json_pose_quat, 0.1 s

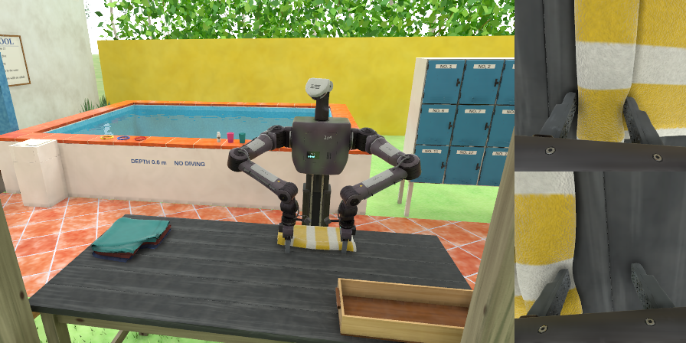R 409 -131 21, 0 0 -100, 100 1 0, 69. L 364 128 18, -16 0 -99, -99 0 16, 54. Base. Camera 1828 -47 898, -93 -15 -34, -16 99 -1
{"right": {"position": [0.409, -0.131, 0.021], "rotation": [0.000, -0.705, -0.709, 0.002], "gripper": 0.069}, "left": {"position": [0.364, 0.128, 0.018], "rotation": [0.056, 0.706, -0.704, -0.055], "gripper": 0.054}, "base": [0.000, 0.000, 0.000]}

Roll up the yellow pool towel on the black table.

{"right": {"position": [0.409, -0.131, 0.019], "rotation": [-0.001, -0.705, -0.709, 0.002], "gripper": 0.070}, "left": {"position": [0.369, 0.129, 0.016], "rotation": [0.072, 0.704, -0.703, -0.071], "gripper": 0.051}}
